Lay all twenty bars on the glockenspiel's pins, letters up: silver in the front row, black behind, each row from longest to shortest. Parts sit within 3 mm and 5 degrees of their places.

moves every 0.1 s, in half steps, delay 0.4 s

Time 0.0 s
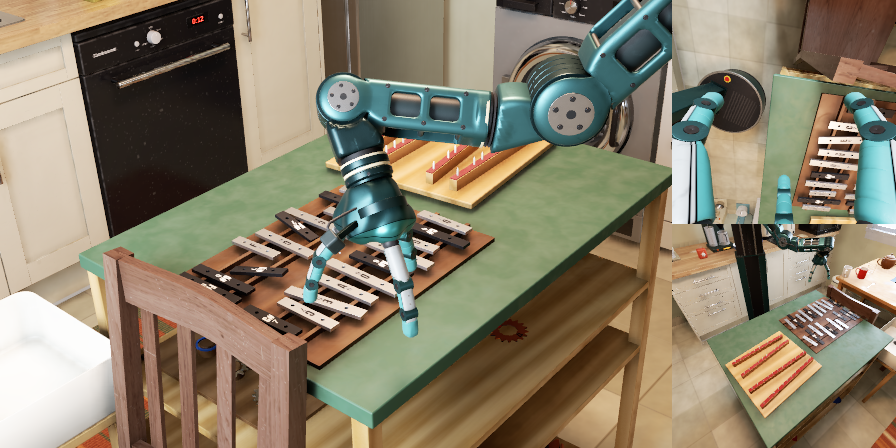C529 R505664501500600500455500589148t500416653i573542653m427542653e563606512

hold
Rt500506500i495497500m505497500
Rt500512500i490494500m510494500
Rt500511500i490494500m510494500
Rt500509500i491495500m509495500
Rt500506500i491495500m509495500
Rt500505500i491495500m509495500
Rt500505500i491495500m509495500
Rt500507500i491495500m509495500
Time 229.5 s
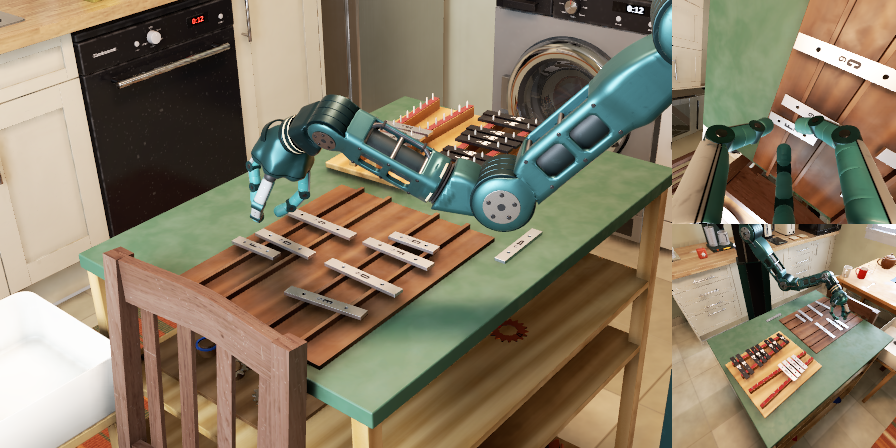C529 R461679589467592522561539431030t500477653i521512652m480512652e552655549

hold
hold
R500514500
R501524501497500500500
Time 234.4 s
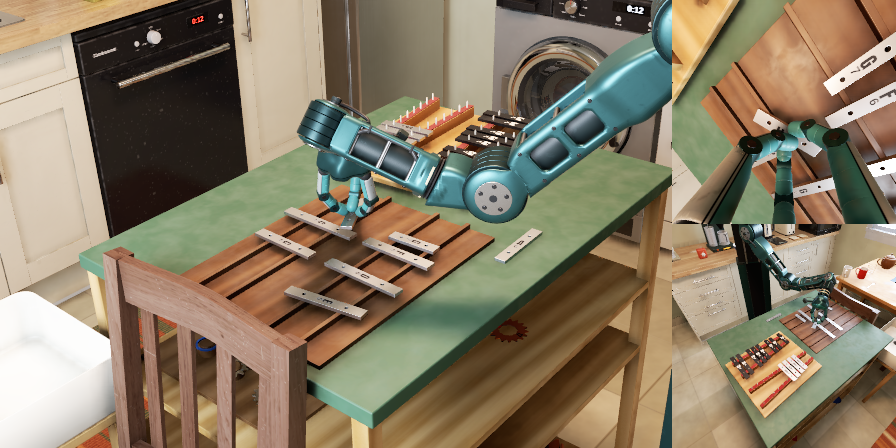C529 R500685601509596528465529411011t500510643i513507652m485508653e550652552

hold
R501500499500502500500
R500500500
hold
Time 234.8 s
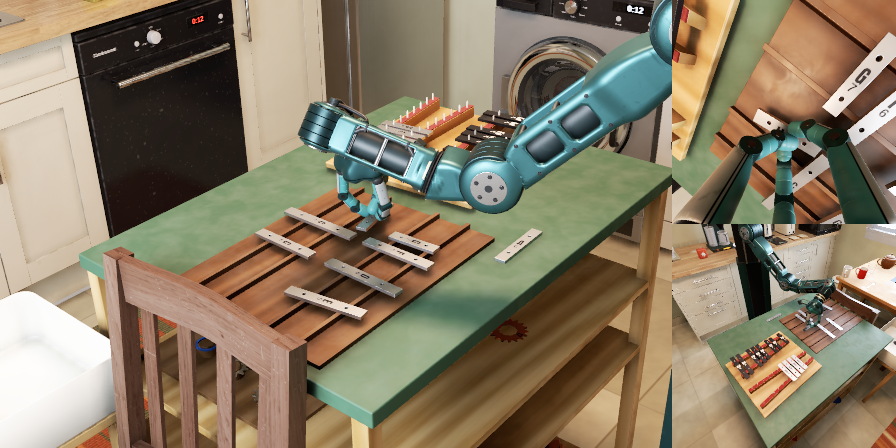C529 R508689605517596524444529422011t500510643i513507652m485508653e550651555

R500502500500498500500
R503508500500498503500
R504514498499498504500
R503514500499498504500
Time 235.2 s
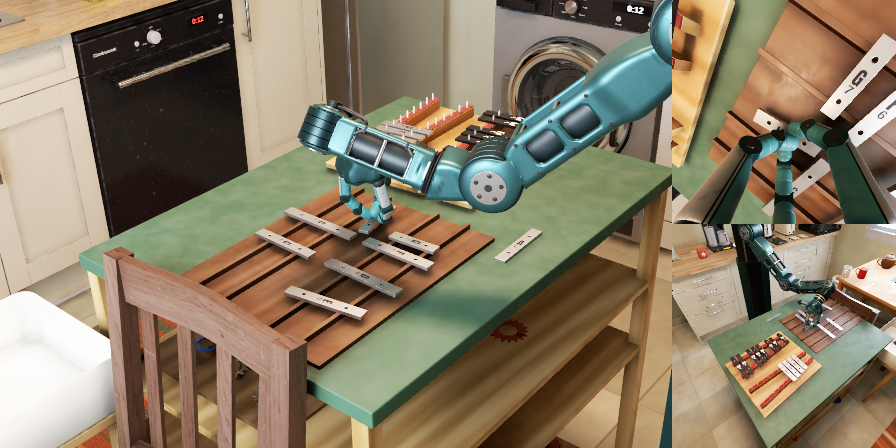C529 R509690604518596523443529423011t500510643i513507652m485508653e550651555

R501512501
R501510501
R500508500
hold
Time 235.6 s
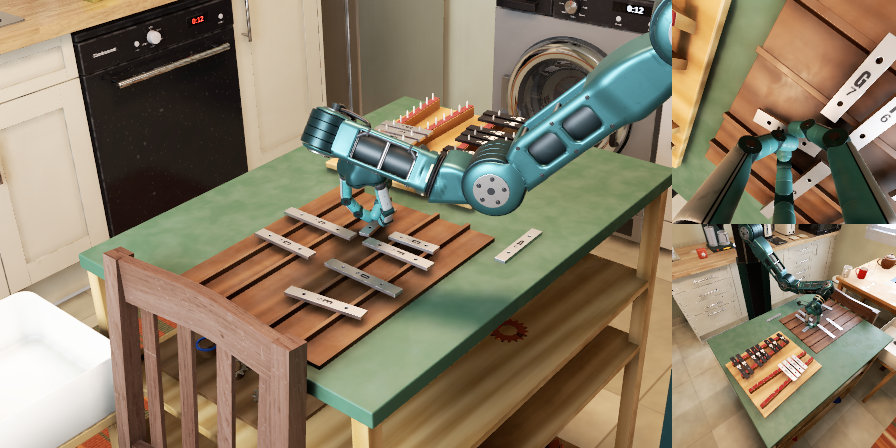C529 R509691604516596523444529423011t500510643i513507652m485508653e551652555

hold
Rt500498501i477487484m524486484
Rt500488506i488493492m513492492
Rt500473510i502501498m500500498
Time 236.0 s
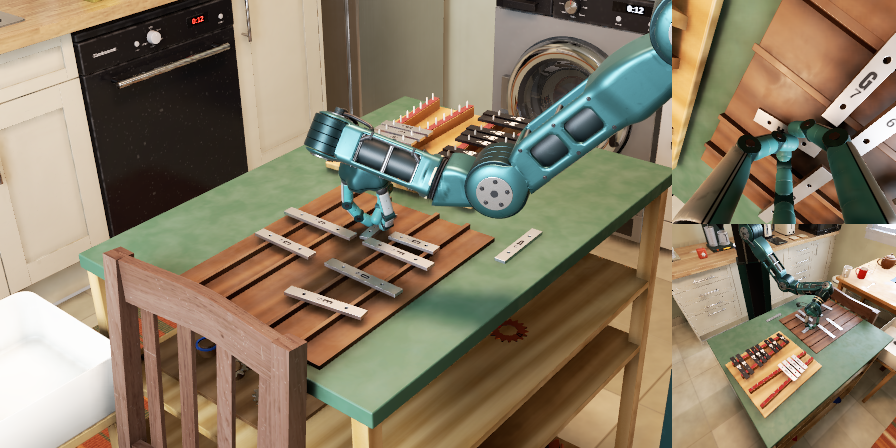C529 R509693604515596523444528422011t500510643i513507652m485508653e552653555

Rt500472508i507504500m494503499
Ri508505500m493504500
Rt500490501i508505501m493504501
Rt500493501i503502501m497502501
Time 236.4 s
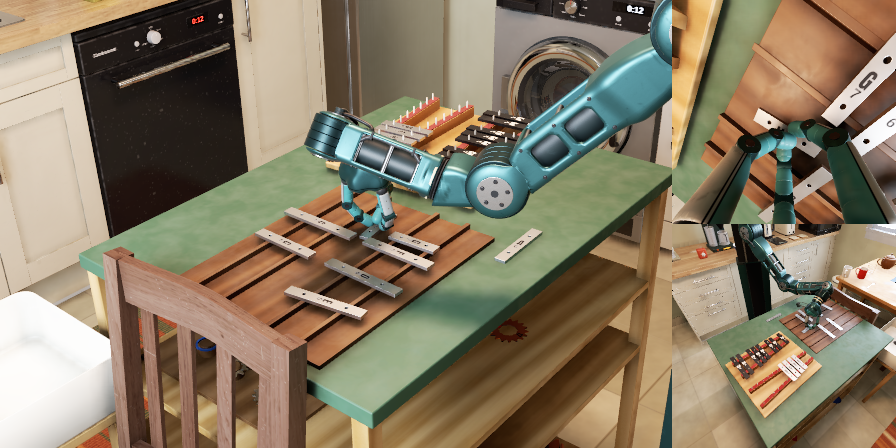C529 R509693604515596523444528422007t500504645i513507652m485508653e552653555

Rt500497500
Rm501500500
hold
R501494501500496500500
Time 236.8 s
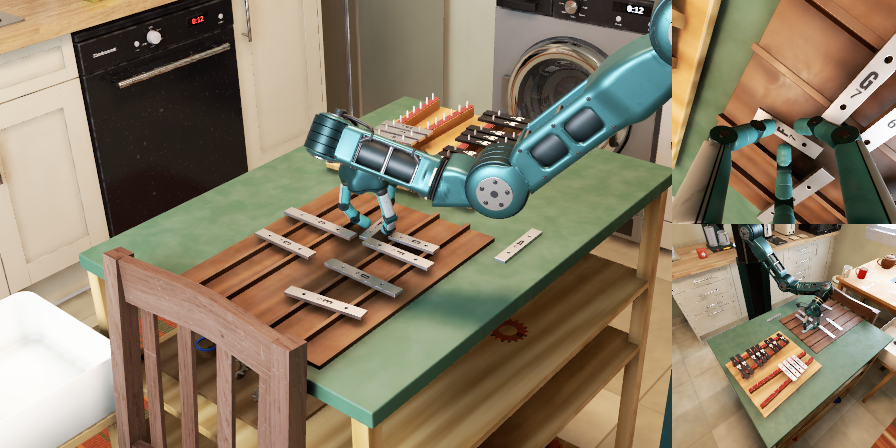C529 R509694604515596523444528422029t500479652i520512652m479512652e552653555

R504482501500488500500
R504476501499470499500
R504480498497450494500
R504484498500434500500
R507486498505426510500
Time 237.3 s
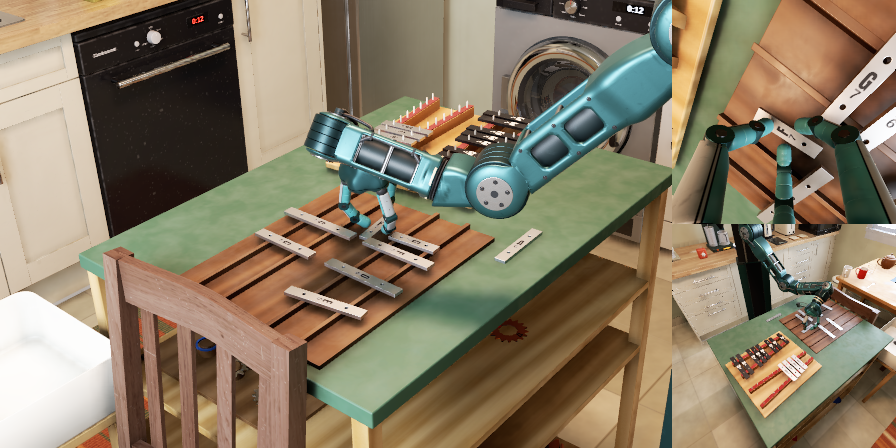C529 R509693604515596523445528421030t500477653i520512653m479512652e552653555

R506488500503444535500
R504492501492480566500
R501496499476512581500
R498498493462532581500
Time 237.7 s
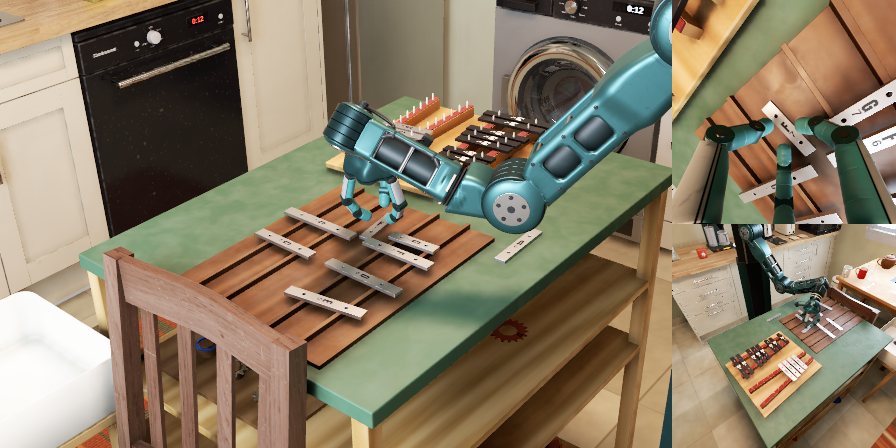C529 R510689604507596526475527407030t500477653i521512653m480512652e560660552

R492494490454540577500
R490488491451544572500
R488482492448546566500
R488476495444548562500
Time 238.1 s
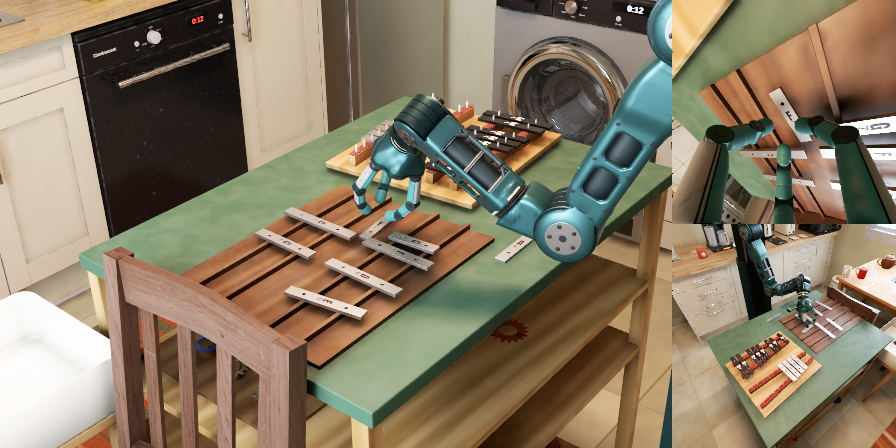C529 R509687604463591520485515402030t500477653i521512653m480512652e579670549

R490476499441548560500
R494476503439548558500
R499482507436548553500
R503486511433550550500
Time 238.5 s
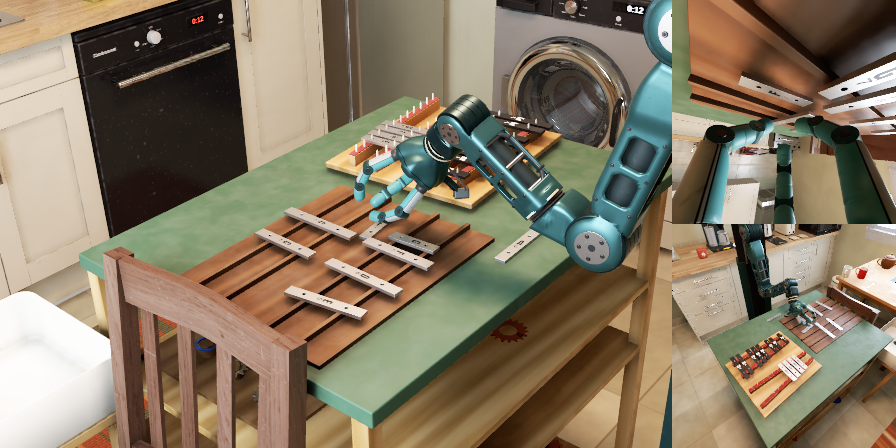C529 R506684601424564510459465416030t500477653i521512653m480512652e590673548

R509492514430550545500
R514500515428550541500
R515508516425550538500
R515512516425548535500
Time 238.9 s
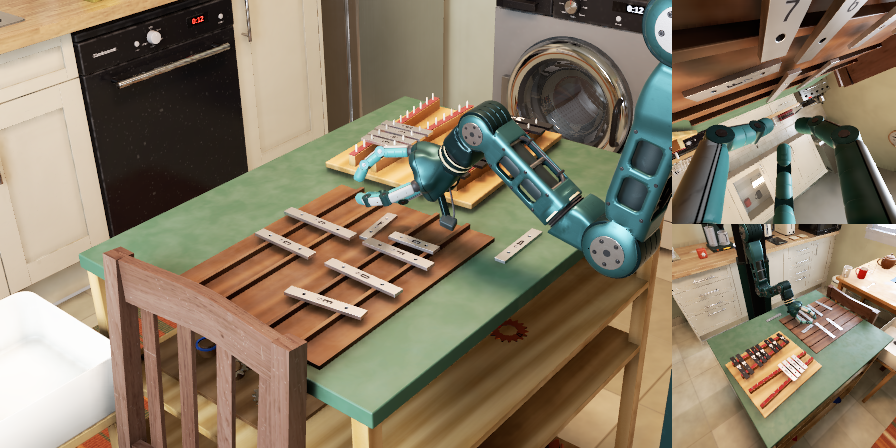C529 R504678602408533519462417459030t500477653i521512653m480512652e595675545

R516516515424548531500
R516518512421548528500
R513516509419546527500
R510512507418544525500
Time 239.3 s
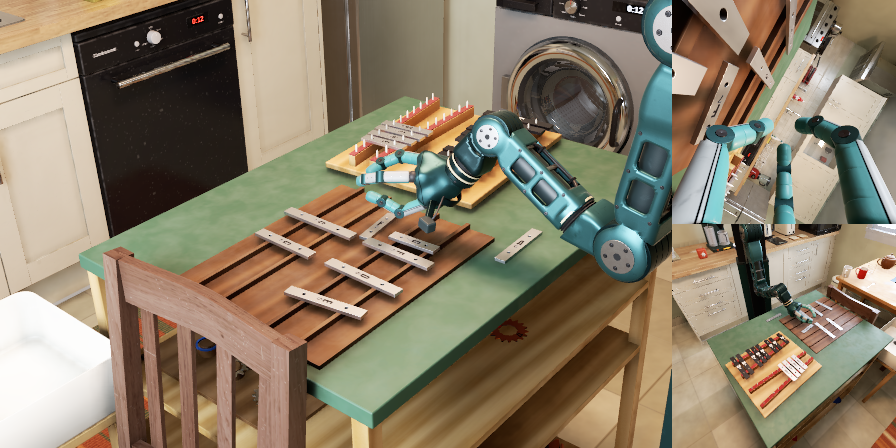C529 R506677606411520541487403520030t500477653i521512653m480512652e599675543

R504508504416542524500
R499506499413540521500
R494502495413536519500
R492498490412532514500
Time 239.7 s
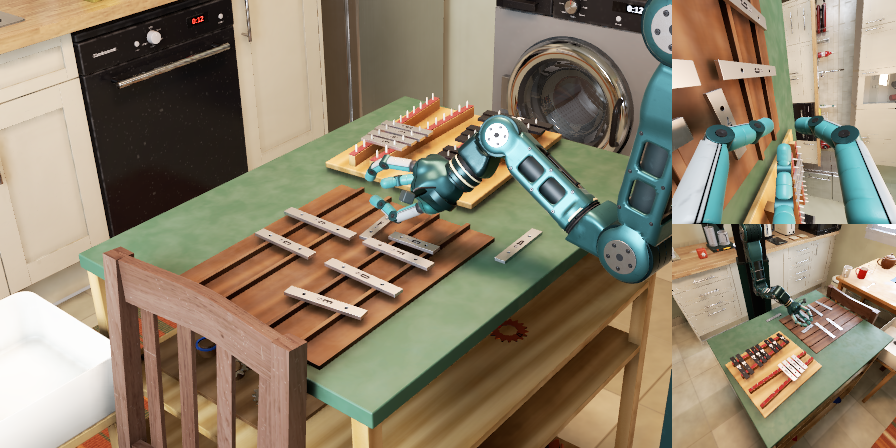C529 R510681609424531557523431569030t500477653i521512653m480512652e600675543

R492498488408530509500
R492498488407526502500
R494502489408522492500
R497508492408516482500
